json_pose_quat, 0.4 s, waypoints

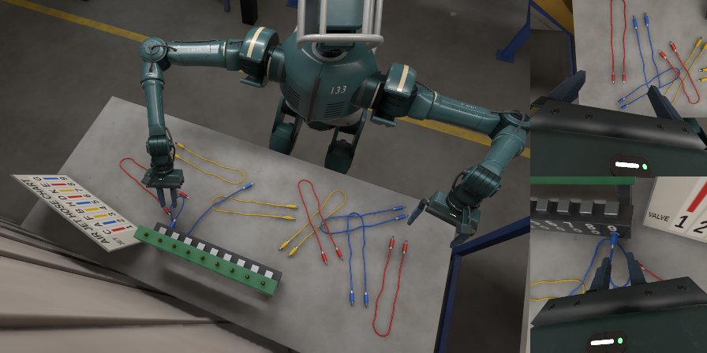R 539 -348 901, 56 20 -80, 33 -94 0, 29. L 376 427 1038, 35 -6 -93, -19 -98 -1, 110. Base. Camera 744 116 1935, -36 -18 -91, -37 93 -3
{"right": {"position": [0.539, -0.348, 0.901], "rotation": [0.053, -0.936, -0.158, -0.311], "gripper": 0.029}, "left": {"position": [0.376, 0.427, 1.038], "rotation": [0.011, 0.979, -0.093, 0.181], "gripper": 0.110}, "base": [0.000, 0.000, 0.000]}

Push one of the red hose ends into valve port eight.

{"right": {"position": [0.534, -0.384, 0.901], "rotation": [0.126, -0.876, -0.362, -0.292]}, "left": {"position": [0.375, 0.427, 1.038]}}
